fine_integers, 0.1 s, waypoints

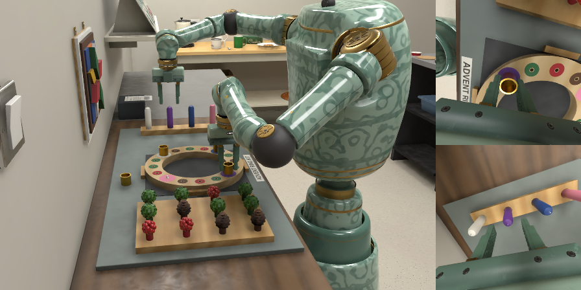R 502 -373 137, 0 0 -100, -100 8 0, 48. L 362 70 60, 0 0 -100, 100 0 0, 29. Base. Camera 564 1165 557, -14 -92 -36, -99 16 0
50243,-37329,13677,-21276,23112,0,4831,36247,7023,6035,-22233,-22191,21,2875,0,0,0

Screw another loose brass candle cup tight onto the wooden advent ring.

50248,-37314,13730,-21233,23121,79,4831,36270,7043,6041,-22678,-21805,112,0,-17,-61,-8
